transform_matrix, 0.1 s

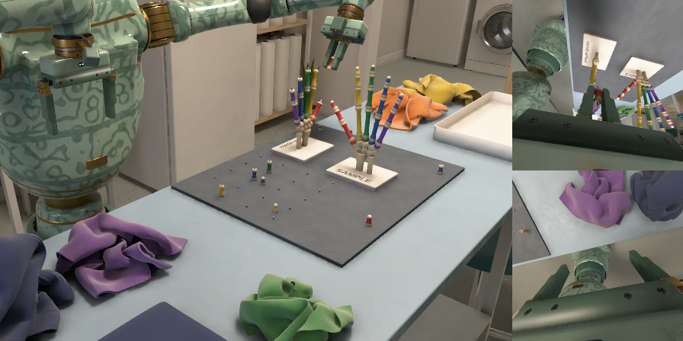R 381 -156 1040, 0 0 -100, 0 -100 0, 110. L 453 537 1032, 2 -54 -84, 100 2 1, 14. Base. Camera 1238 -661 1391, -59 68 -43, 75 66 2
right matrix: 1.000 0.000 -0.001 0.381 0.000 -1.000 0.001 -0.156 -0.001 -0.001 -1.000 1.040; gripper: 0.110
left matrix: -0.011 1.000 0.021 0.453 0.840 0.020 -0.542 0.537 -0.542 0.012 -0.840 1.032; gripper: 0.014
base: 0.000 0.000 0.000

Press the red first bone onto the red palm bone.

right matrix: 1.000 0.000 0.000 0.381 0.000 -1.000 0.000 -0.156 0.000 0.000 -1.000 1.040
left matrix: -0.011 1.000 0.019 0.444 0.799 0.020 -0.601 0.556 -0.602 0.008 -0.799 0.991; gripper: 0.001
